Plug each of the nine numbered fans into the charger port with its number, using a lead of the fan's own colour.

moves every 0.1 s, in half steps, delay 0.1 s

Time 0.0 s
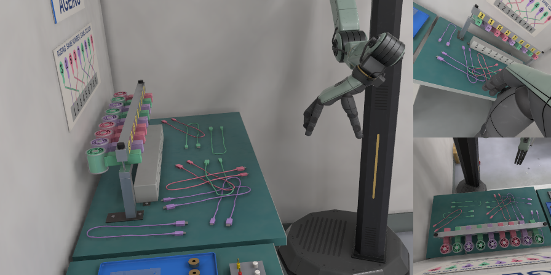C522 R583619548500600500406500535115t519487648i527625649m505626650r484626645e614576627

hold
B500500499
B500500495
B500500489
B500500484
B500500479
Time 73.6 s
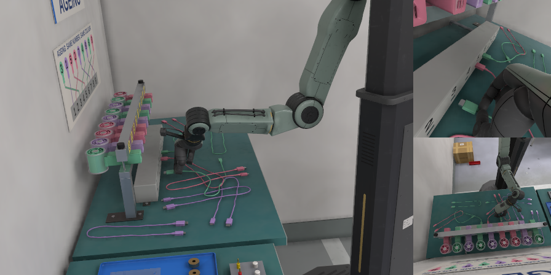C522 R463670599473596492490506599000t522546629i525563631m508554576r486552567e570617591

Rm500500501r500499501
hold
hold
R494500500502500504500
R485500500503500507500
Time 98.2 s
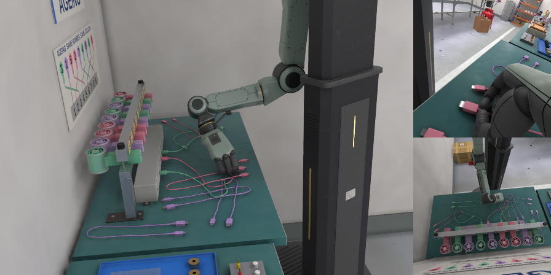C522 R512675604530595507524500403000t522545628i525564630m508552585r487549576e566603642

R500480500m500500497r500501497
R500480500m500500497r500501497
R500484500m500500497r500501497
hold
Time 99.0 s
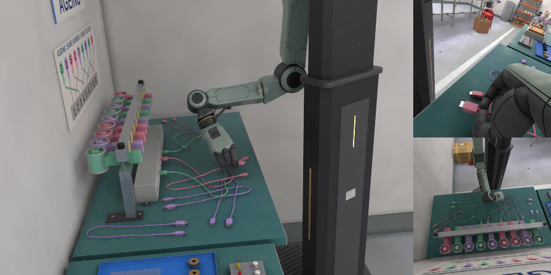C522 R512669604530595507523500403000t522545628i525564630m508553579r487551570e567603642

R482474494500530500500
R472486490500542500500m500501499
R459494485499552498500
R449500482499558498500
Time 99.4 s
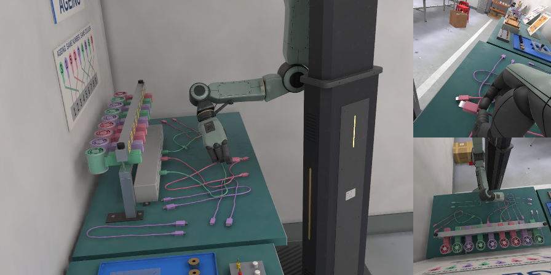C522 R507664602531595499497500400000t522545628i525564630m508553579r487551570e570603643

R445504482500562500500m500499501r500499501
R444506480501566502500m500499502
R446506479501566502500m500499503r500499502
R448506481501566502500
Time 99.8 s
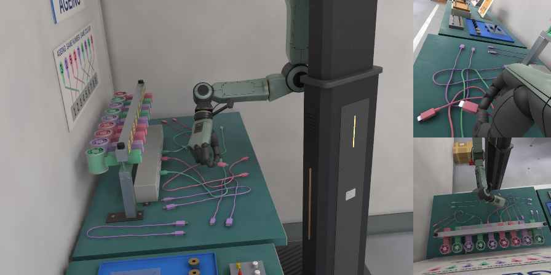C522 R495665597528595485451501413000t522545628i525564630m508553580r487550571e573603644

R451508482501566502500m500500502r500500502
R455506482501564502500
R463504483499558503500
R468504485499552503500
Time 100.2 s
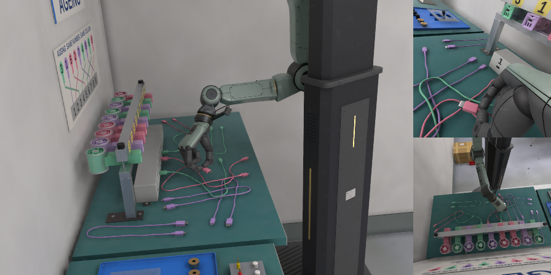C522 R484666593519595474416502445000t522545628i525564630m508553582r487550573e579603645

R473506487501550502500
R477504488501546502500
R480502489501542502500
R481502491501540502500
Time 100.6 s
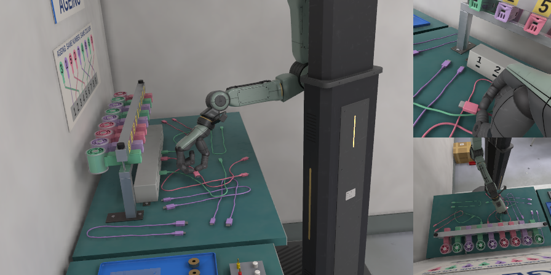C522 R478667590509595469402502479000t522545628i525564630m508553582r487550573e582603646

R484500492501540502500
R485500491500540500500
R485500491500540500500
R485500491500542500500
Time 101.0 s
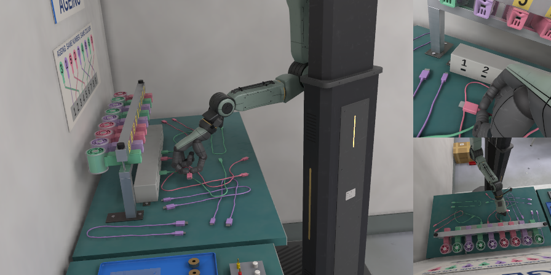C522 R474667588499595468400502509000t522545628i525564630m508553582r487550573e581603647

R488500492500544500500
R488500492500544500500
R488500492500548500500
R491498493500552500500
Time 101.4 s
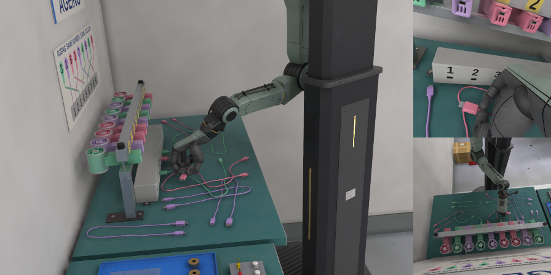C522 R470667586488595470409502541000t522545628i525564630m508553582r487550573e577603646

R492498492500556500500
R494498492502562499500
R497498493501564497500
R500498494499566498500
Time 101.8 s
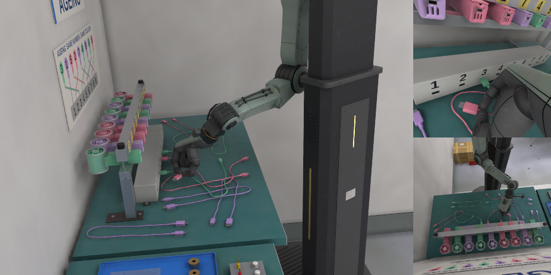C522 R468667585475594478436501576000t522545628i525564630m508553582r487550573e568603638

R502500495499564498500
R500500496501560497500
R497504497501554497500
R492510497501546497500
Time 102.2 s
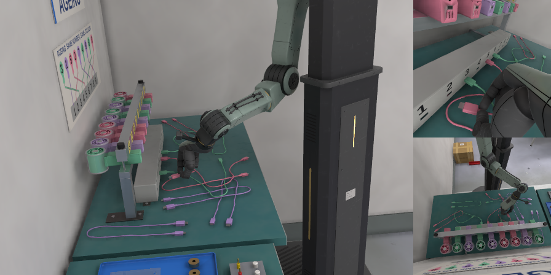C522 R468667585467594491477502597000t522545628i525564630m508553582r487550573e557600625

R486516497501534497500
R478518499499522498500
R480514500499512498500
R492506501
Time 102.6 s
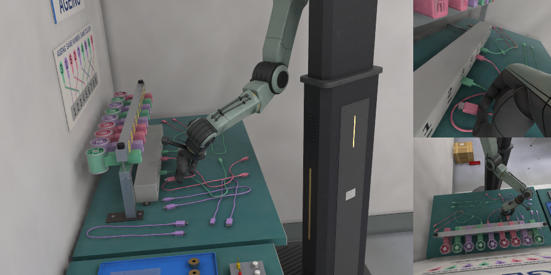C522 R464670584466594498500502600000t522545628i525564630m508553582r487550573e546595615

Rm500500501
Rm500501500
Rm500500498r500500498
R495500498501504502500
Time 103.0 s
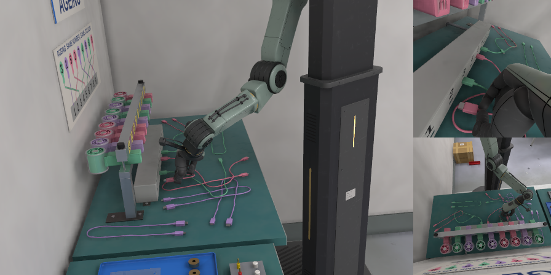C522 R464670585467594498500502600000t522545628i525564630m508553582r487550573e545594614

R488500497503510507500m500500497r500501497
R485500495503510507500i501497499
R488500498502506504500
R491498499
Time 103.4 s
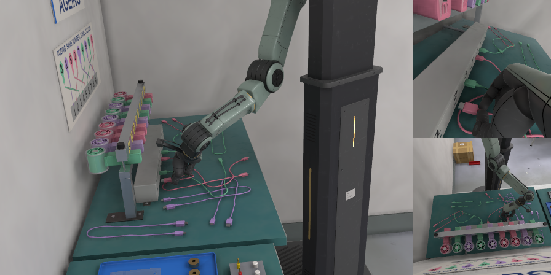C522 R461671584463593502506500600000t522545628i525564630m508553579r487551570e542592611

R492500501
R491500499i500496498m500501499r500500499
R488500498
R486500497
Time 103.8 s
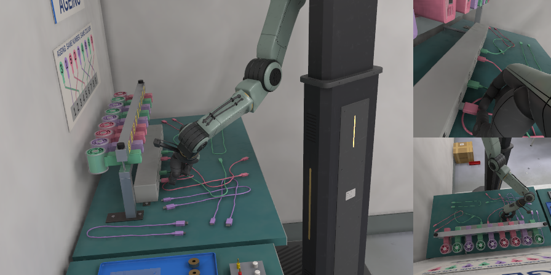C522 R459671584463593502507500600000t522545628i525564630m508554578r487551570e540591609

R483498496t501504499m500500499r500501499
R481498495t501505498i501495497m500500498
R478498494i501494497r500501499
R478498494t501506497i501493496
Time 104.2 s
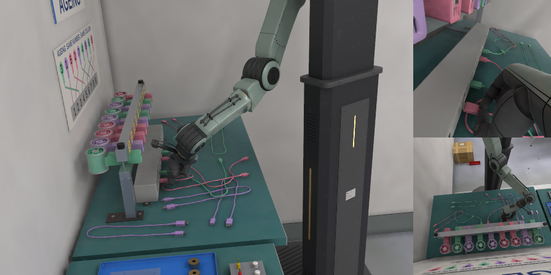C522 R458671584463593503507500600000t522546628i525565630m508554577r486552568e538590608

Rt502507497i502492496r500500499
R490498496i502491496
R497498499
R500498500
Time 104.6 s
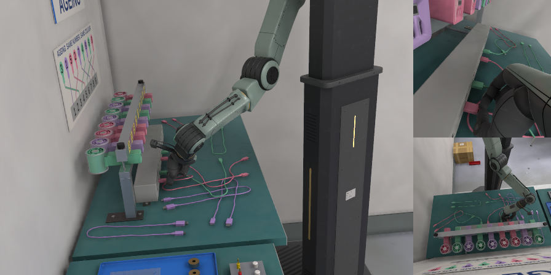C522 R457671584463593502507500600000t522547628i526565631m508554576r487552568e537589607

R501498502t501508496i501491495
R503498501i501491495
Rt501507497i501492496
R503500501t501506497i501493497
Rt501507496i501492496
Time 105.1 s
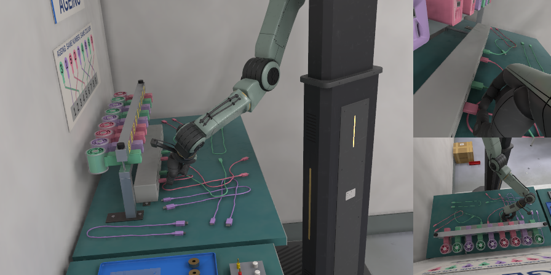C522 R457670584463593502507500600000t522546629i525564631m508554576r487552567e538590608

Rt501507497i501493496
Rt501506497i501494496r500500501
Rt501501498i500500498m500499505r500498505
Rt500496499i499507499m500500507r500497508
Rt500494500i499509500m500499511r500499507
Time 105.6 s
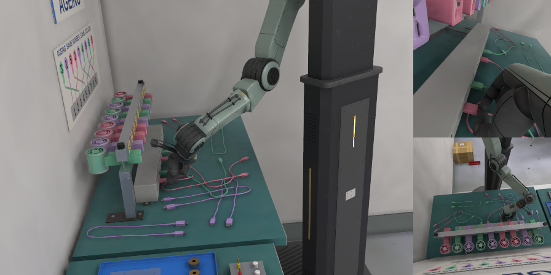C522 R457670584463593502507500600000t522546629i525564631m508554577r487551569e538590608

Rt500494501i499509501r500499507
Ri499504501m500499506r500499505
Rt500499500i500501500m500500503
hold
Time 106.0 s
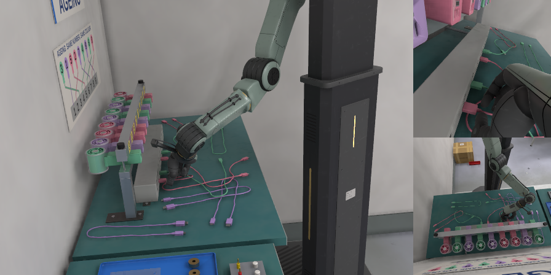C522 R458670584463593502507500600004t522540629i524573631m508552588r487549578e538590608

R502496499
R504486500
R511478506
R518472512500502500500
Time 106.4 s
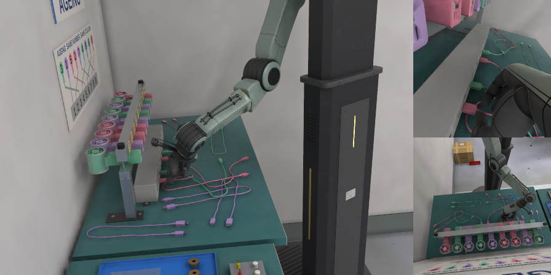C522 R458669584463593502507500600004t522540628i524573631m508552589r487548579e539591609

R522476532500508500500
R522488558502516499500
R523502581501524497500
R523508595499530498500
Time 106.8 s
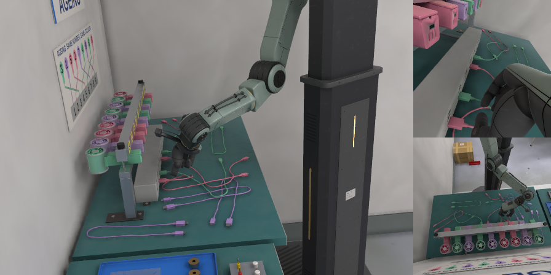C522 R462664591464593505513500599004t522540628i524573631m508553589r487548579e544595615

R523510601499532498500
R523510601502530499500
R525508600502530499500
R525506600501530497500
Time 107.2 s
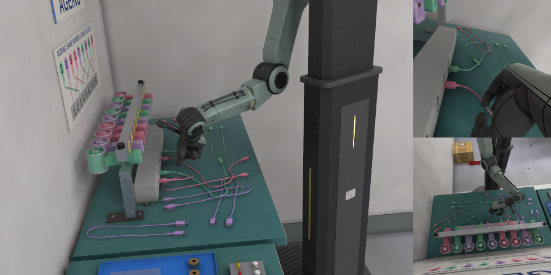C522 R467666613467594512535501594004t522540628i524573631m508553589r487548579e548598625

R526504602501530497500
R526502602501530497500
R525500600500530500500
R525498600502528499500
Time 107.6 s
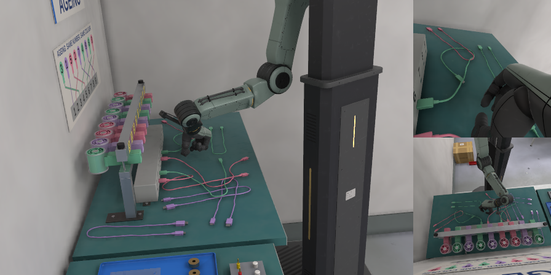C522 R473667636472594518555500583004t522540628i524573631m508553589r487548579e552600633

R527498601502528499500
R527496601501530497500
R526494602501530497500
R526494602502530499500
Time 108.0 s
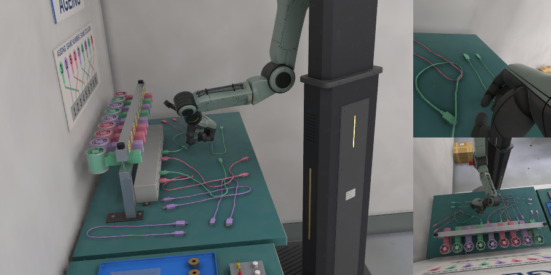C522 R479667658477595523572501569004t522540628i524573631m508553589r487548579e555601639

R527494599500530500500
R529492601499530498500
R528492597501530497500
R525492589502530499500
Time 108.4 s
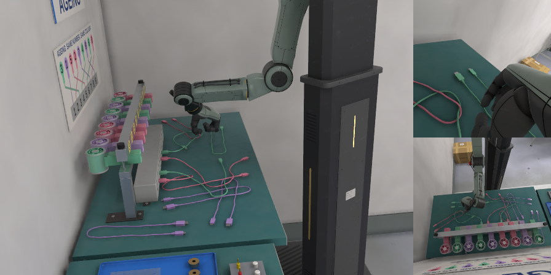C522 R485665681484595526586501551004t522540628i524573631m508553589r487548579e555601644

R521498580502530499500
R517504567502528499500
R511514547502522499500
R506524526502514499500
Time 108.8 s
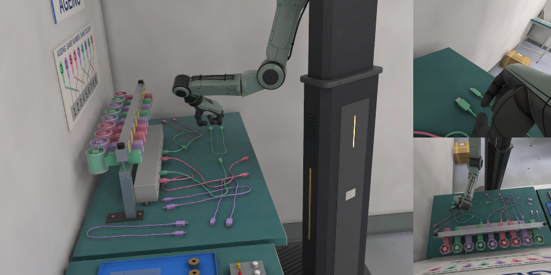C522 R490665699490595528595500531004t522540628i524573631m508553589r487548579e551600649

R502522510
R501510502500502500500
hold
hold
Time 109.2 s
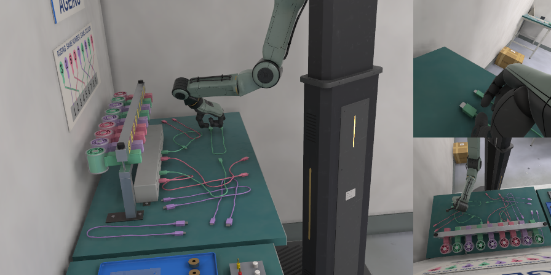C522 R491669702493595529597500525004t522540628i524573631m508553589r487548579e548599651

R498512501
R499524503500502500500
R501524502
R500520500
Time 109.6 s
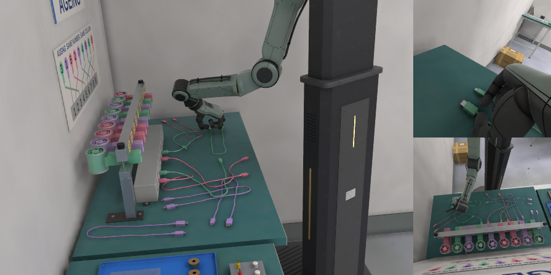C522 R491672702493595529597500524004t522540628i524573631m508553589r487548579e547599651

R500516500
R500510500
R500504500
hold
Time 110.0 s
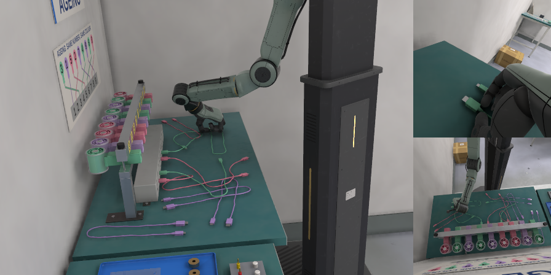C522 R491675702493595529597500523004t522540628i524573631m508553589r487548579e546599652

Rt500500501
hold
Rt500501501i500498500
Rt500504501i500495500
hold
Ri501495500
Rt500503500i501495500
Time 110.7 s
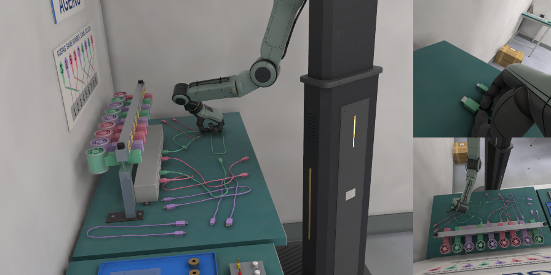C522 R491675702493595529597500524000t523544628i524569631m508553589r487548579e546599652

Rt500501499i501497499m500500499
Rt500505497i501495497m500500496r500500497
Rt500507497i501494496r500500496
Rt500503499i500497499m500500496
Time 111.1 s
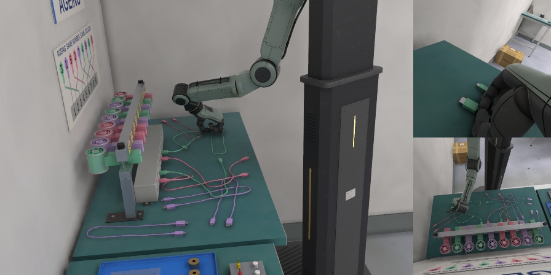C522 R491675702493595529597500524000t523546627i525565629m508553587r487548578e546599652

R500494500m500500496r500500496
R502488499t500503499m500500496
R500484500m500500496r500500497
R500482500t500503499m500500496r500501497
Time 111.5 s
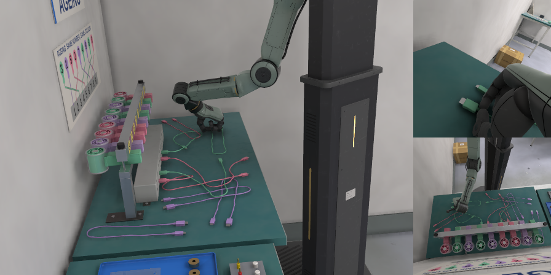C522 R491674702493595529597500524000t522546628i525565630m508553582r487548573e546599651

R500480500m500500496r500501497
R500482500m500501497
R500488500i501497499r500501498
hold
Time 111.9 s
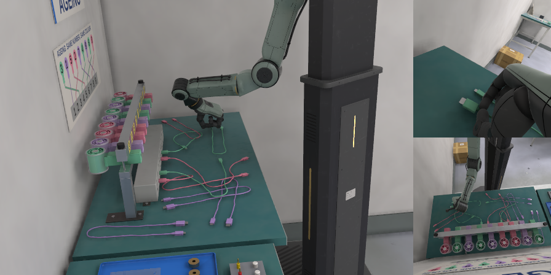C522 R491670702493595529597500524000t522547628i525564630m508553578r487549570e547599651

Rr500502499
Rr500501499
R500498500
R498484494500494500500
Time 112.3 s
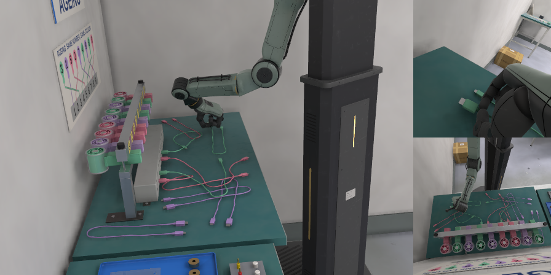C522 R491669702493595529597500524000t522546628i526564630m508554577r487551569e547599651

R494470485500488500500
R487474464499476503500
R481490441497466503500t501504498i500496498m500500499
R476504421497462503500t501505498r500501499
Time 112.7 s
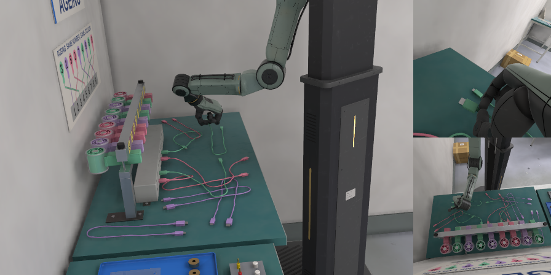C522 R489665697488595527593501537000t522546628i526564630m508554577r487551568e551600649

R471510410497460503500t501506497i501495497
R469512405495458504500t501507497i501494497m500500499
R470510402494458502500t501508496i501493496
R471510401494458502500i501492496
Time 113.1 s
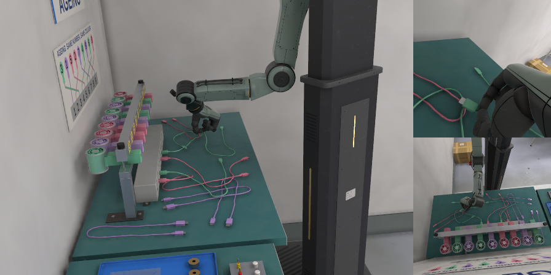C522 R482667676479596520578504563000t522547628i525564630m508554576r487552568e558602644

R471508401494460502500
R473506401493460503500t501509496
R476504402493458503500
R476502402492458501500
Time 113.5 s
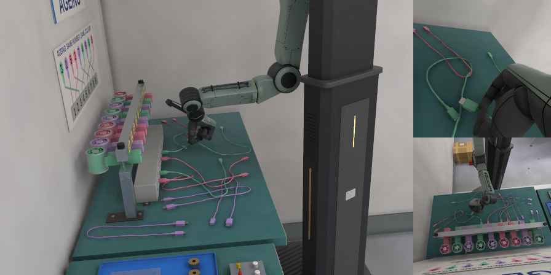C522 R476668654473596510555507583000t522547629i525564631m508554576r487552568e561602641

R478498401492458501500
R478496401492456501500
R479496405493454499500
R477494410493454499500
